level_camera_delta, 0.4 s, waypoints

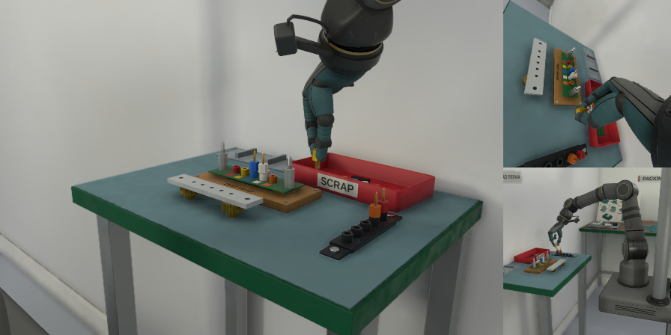R 81 121 510, 0 100 -2, -13 2 99, 2, tips 13 27 104, 14 47 105, 6 36 54. Base. Camera 206, 0 27 96, 100 0 0

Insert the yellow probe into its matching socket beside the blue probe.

R433475581498529501498t501510497i501489496m500501499 B500500500
